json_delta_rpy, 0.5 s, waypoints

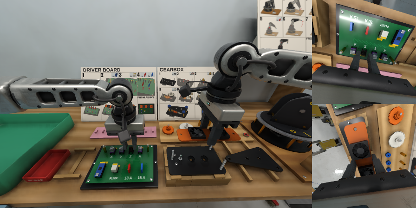R 353 -164 141, 0 0 -100, 100 -1 0, 45. L 384 83 60, 0 0 -100, 1 100 0, 22. Base. Camera 131 -3 376, 87 -3 -50, -3 -100 0

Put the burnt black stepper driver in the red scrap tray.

{"right": {"position": {"x": -0.1, "y": -0.1, "z": 0.2}, "grip": 0.32}, "left": {"position": {"x": 0.1, "y": -0.2, "z": -10.3}, "rotation": {"roll": -0.2, "pitch": -0.1, "yaw": 0.0}}, "base": {"forward": -0.2, "left": 0.0, "turn_left": 0.0}}
